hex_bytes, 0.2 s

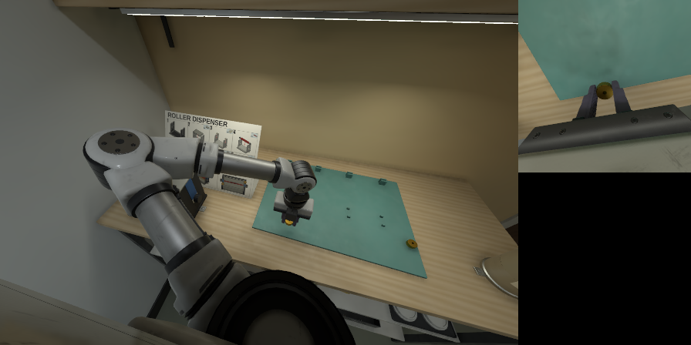R 103 542 292, 0 100 0, 95 0 -30, 27. Base. Head 14 46. Camera 604, 0 72 69, 100 0 0

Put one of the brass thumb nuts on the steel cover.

7E570078B8018017B0FFF800800800800800
